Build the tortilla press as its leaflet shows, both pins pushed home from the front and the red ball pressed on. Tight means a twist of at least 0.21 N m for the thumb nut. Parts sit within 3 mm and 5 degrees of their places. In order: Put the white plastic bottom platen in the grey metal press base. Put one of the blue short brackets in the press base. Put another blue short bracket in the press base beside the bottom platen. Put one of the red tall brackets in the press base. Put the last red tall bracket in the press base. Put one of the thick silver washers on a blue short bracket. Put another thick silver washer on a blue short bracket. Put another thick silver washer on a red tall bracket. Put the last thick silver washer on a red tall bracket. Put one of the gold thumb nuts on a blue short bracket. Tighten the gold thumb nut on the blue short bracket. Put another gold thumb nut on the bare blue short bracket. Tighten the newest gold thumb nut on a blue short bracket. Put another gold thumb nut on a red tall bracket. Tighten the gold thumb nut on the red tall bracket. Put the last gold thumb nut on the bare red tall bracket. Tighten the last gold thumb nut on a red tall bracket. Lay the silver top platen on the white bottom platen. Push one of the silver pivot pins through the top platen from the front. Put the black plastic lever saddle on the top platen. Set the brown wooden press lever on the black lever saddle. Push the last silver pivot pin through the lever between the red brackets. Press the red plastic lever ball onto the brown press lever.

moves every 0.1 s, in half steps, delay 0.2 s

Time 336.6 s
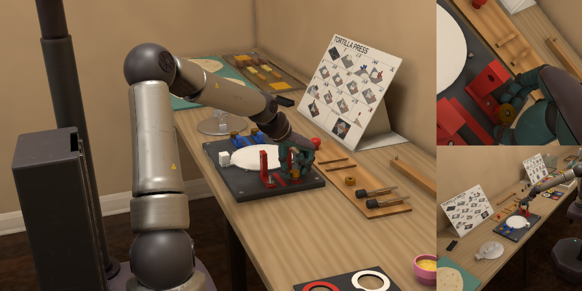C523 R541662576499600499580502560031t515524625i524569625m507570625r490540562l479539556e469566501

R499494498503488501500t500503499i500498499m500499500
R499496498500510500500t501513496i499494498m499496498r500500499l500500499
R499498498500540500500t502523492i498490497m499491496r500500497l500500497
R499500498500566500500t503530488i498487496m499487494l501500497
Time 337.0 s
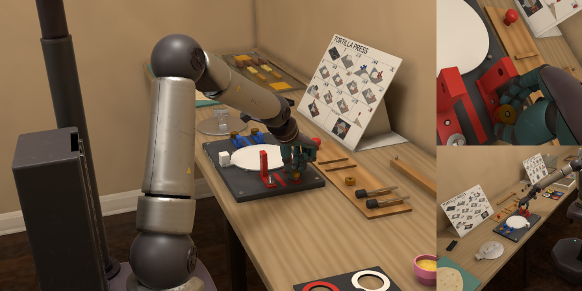C523 R541661576500600500560500580023t515527625i524565625m507565625r490540566l479539560e481562493

R499498498500588500500t503529488m500487494r500500497
R502496499499604498500t503529488i498487496m500486494r500500497l501501497
R502496499499616498500t503528489
R502496499499624498500t502527490i498488496m499487495r500500497l500500498
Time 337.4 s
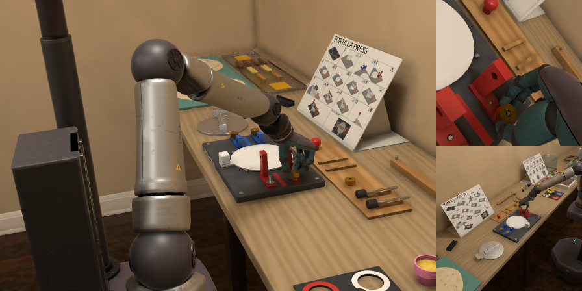C523 R541661576499600500582501557018t515530624i524563624m506564624r490540563l479539557e468567501

R501496497499626498500t502526490i498489496m499488495r500500497l500500498
R501496497499626498500t502523492i499491497m499489496l500500498
R501496497497610499500t501513497i499495499m500494498r500500499l500500499
R500496496497574499500t501501500i500499500m500499500r500500501l500500501
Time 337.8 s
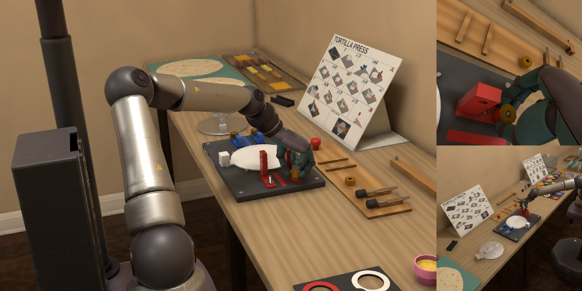C523 R541661576499600501600501491018t515530624i523563625m506564625r490540559l479539554e452584517

R500496496498520501500t501498500i500502500m500501500
R500498496500456500500t501497500i500504500m500504500e478474478
R498498497500410500500t501497500i500505500m500504500r500500501
R498498497500384500500i500502500m500502500
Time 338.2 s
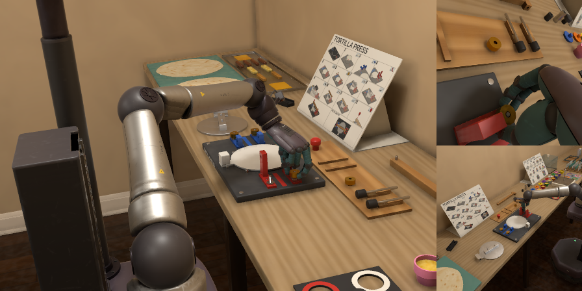C523 R541661576500600500584500446022t514528625i524564625m506565625r490540559l479540554e455595526

R498498497500376500500
R498500497503374501500t500498500i500501500m500500499r500500502l500500502
R499500498502380499500m500501500r500501503l501499502
R499498498502392499500i500502500r499501503l501499503
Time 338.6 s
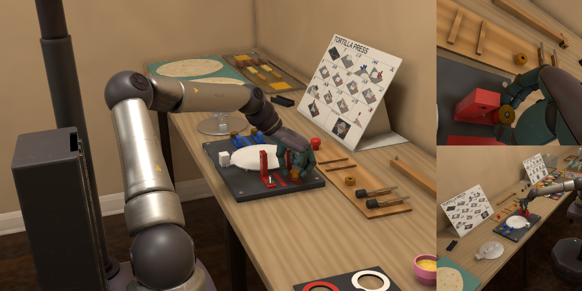C523 R541661576499600499600501501028t515525625i524567625m506568625r491540560l479540554e452582516

R497498499502404499500r499501503
R499494498503422498500t500506500i500497501m500496501r500500503l500500503
R499494498503444498500m500495500
R499492498503468498500t500506500i500496500m500495500
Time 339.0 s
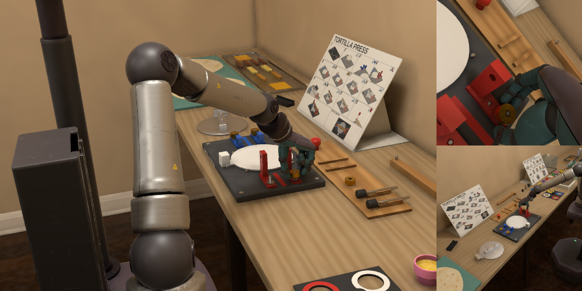C523 R541662576499600499578502562031t515523625i524569625m506569625r490541563l479539557e470566500

R497496499503490501500t500504499m500498499
R499498498501516502500t501515496i499493498m500494498r500500498l500501499
R499500498499546503500t502525491i498489496m500489495r500500497l501500497
R499498498498570501500t503527490i498488496m500488495
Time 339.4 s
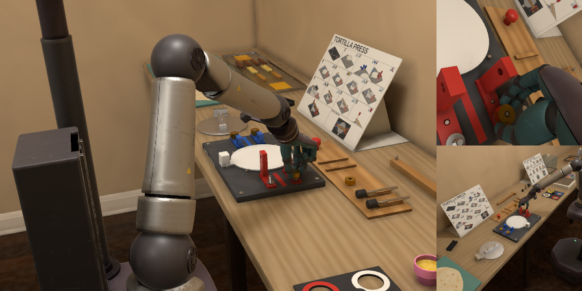C523 R541661576500600500560500580022t515528625i524565625m506565626r490541566l479539559e481562493

R499498498499590498500i498488496m499487494r500500497l501500497
R499496498499606498500m499487495r500500497e363586599
R499496498499618498500t503525491m499488495l500500498
R500496500499624498500t503524492i499489497m500489496r499500497l500500498
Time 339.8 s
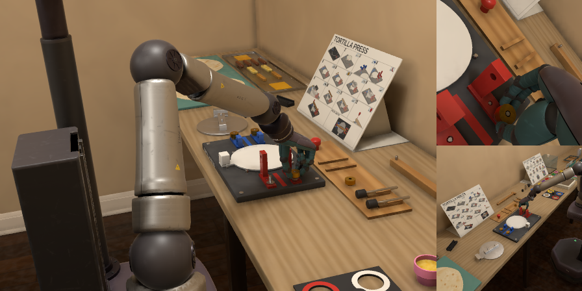C523 R541661576498600500584502555019t515530624i523563625m506564625r491541562l479539556e467567502

R500496500498626497500t502522492i499490497l500500498
R499496498499626498500t503521493i499491497m500490496r500501497l500501498
R499496498499600498500t503519494i498492498m500490496r500501498l500501498
R501496497500560500500t504517495i498493498m500491497r500501498
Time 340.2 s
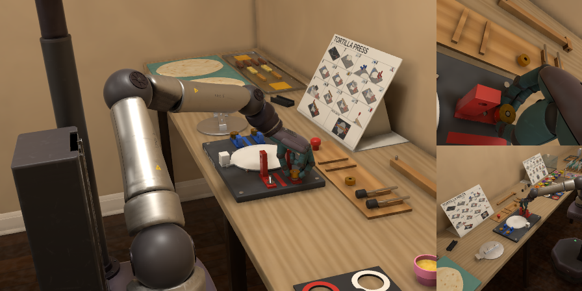C523 R541661576499600500597501478019t514530624i524563625m506564625r490540559l479539553e451590522

Rt504515496m500492497r500501499l500501499
Rt504514496i498493498
Rt503513496i499494498r500501499l500501499
Rt503512496m500493497
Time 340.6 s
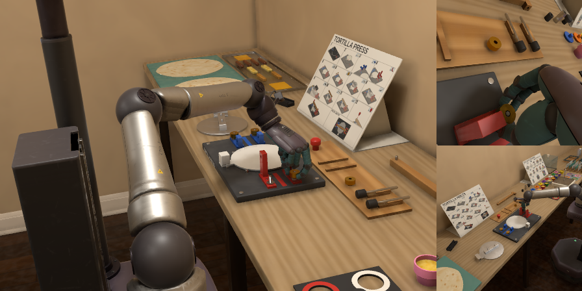C523 R541661576500600500584500445019t514530624i524564625m506564625r490542557l478541551e454596527

R499498498500502500500t501506499i500497499m500497499
R499498498500508500500t499500500i500501500m500501500r500500501l500500501
R499496498500484500500t500498500i500503500m500503500
R499496498500442500500t500496500i500504500m500504500
